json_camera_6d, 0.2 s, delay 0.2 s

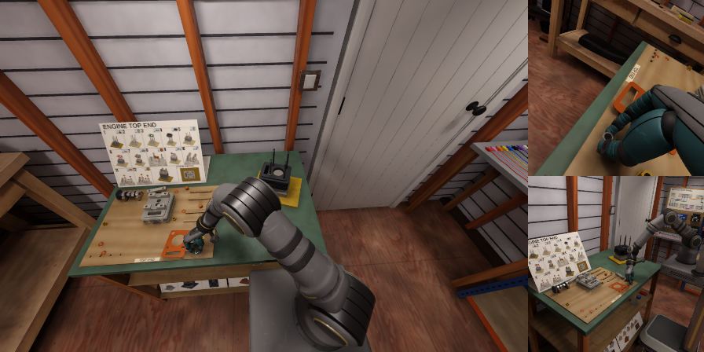R -251 279 706, 2 87 49, -100 5 -4, 1, tips 13 29 104, 13 49 105, 6 37 57. Base. Camera 743, 0 -65 -76
{"arm": {"position": [-0.251, 0.279, 0.706], "rotation": [0.063, 0.492, -0.868, -0.998, 0.053, -0.043], "gripper": 0.001, "thumb": [0.013, 0.029, 0.104], "index": [0.013, 0.049, 0.105], "middle": [0.006, 0.037, 0.057]}, "base": [0.000, 0.000, 0.000]}

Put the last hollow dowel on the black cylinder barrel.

{"arm": {"position": [-0.251, 0.269, 0.694], "rotation": [0.063, 0.492, -0.868, -0.998, 0.053, -0.043], "gripper": 0.000, "thumb": [0.013, 0.037, 0.102], "index": [0.014, 0.041, 0.103], "middle": [0.006, 0.037, 0.054]}, "base": [0.000, 0.000, 0.000]}
